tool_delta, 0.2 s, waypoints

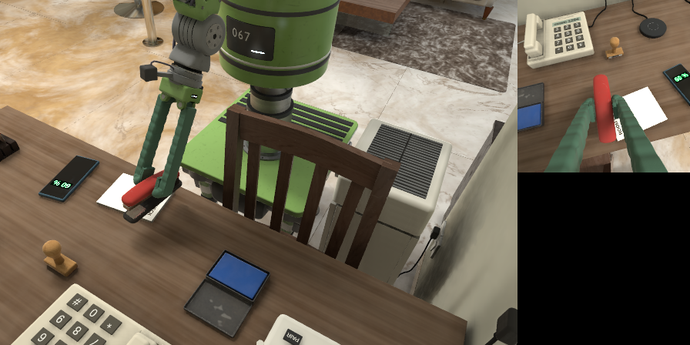R -199 574 552, -31 84 -44, -81 0 58, 34. Camera 1429, 3 70 72, 100 -4 0

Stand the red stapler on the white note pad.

R493546498497500505466
